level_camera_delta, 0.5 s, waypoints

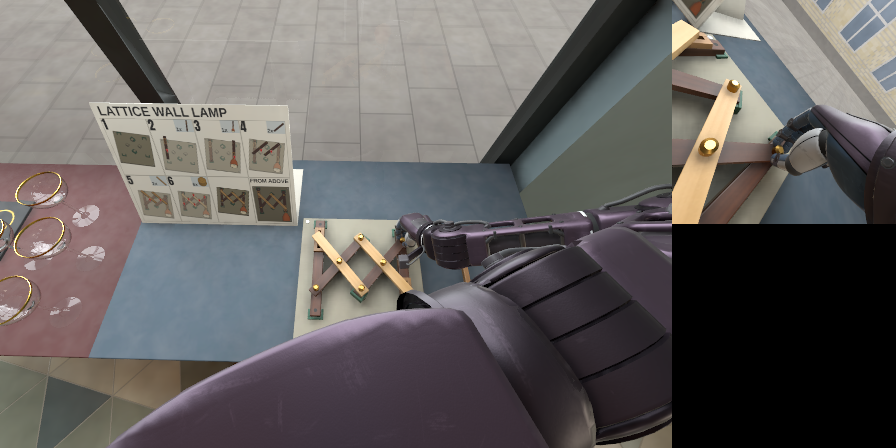R 164 606 267, 0 100 0, -24 0 97, 8, tips 12 29 104, 21 49 105, 5 49 104, -8 36 48, -18 35 43. Base. Head -22 63. Camera 657, 0 89 45, 100 0 0

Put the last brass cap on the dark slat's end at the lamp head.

R500500501500500500515t500493500i499508500m500507500r500499504l500499503 E504500
